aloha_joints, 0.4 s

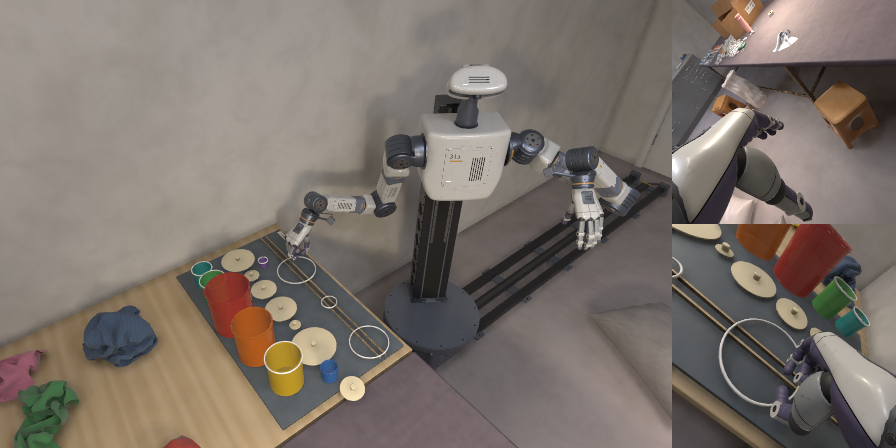R joints -24 2 75 120 38 -74 -15, 162 -601 41, 6 -3 -100, 68 -73 7, 6, tips 17 32 107, 18 62 108, 6 44 74, -10 40 66, -21 39 60. L joints 55 53 -23 135 64 -113 53, 440 251 342, 0 0 -100, -100 0 0, 96, tips 15 12 123, 21 -106 124, 4 -106 125, -13 -107 122, -28 -104 102. Torso joints 680. Base. Camera 1499 -494 1253, -78 2 -62, 4 100 -2
[0.966, 0.929, -0.407, 2.359, 1.109, -1.977, 0.927, 1.00, 0.015, 0.012, 0.123, 0.021, -0.106, 0.124, 0.004, -0.106, 0.125, -0.013, -0.107, 0.122, -0.028, -0.104, 0.102, -0.414, 0.037, 1.311, 2.093, 0.656, -1.295, -0.256, 0.06, 0.017, 0.032, 0.107, 0.018, 0.062, 0.108, 0.006, 0.044, 0.074, -0.010, 0.040, 0.066, -0.021, 0.039, 0.060, 0.680, 0.000, 0.000, 0.000]

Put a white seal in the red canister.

[0.970, 0.926, -0.409, 2.359, 1.109, -1.980, 0.929, 1.00, 0.015, 0.012, 0.123, 0.021, -0.106, 0.124, 0.004, -0.106, 0.125, -0.013, -0.107, 0.122, -0.028, -0.104, 0.102, -0.454, -0.060, 1.167, 2.205, 0.440, -1.285, -0.022, 0.06, 0.017, 0.032, 0.107, 0.018, 0.062, 0.107, 0.006, 0.044, 0.074, -0.010, 0.040, 0.066, -0.021, 0.039, 0.060, 0.680, 0.000, 0.000, 0.000]
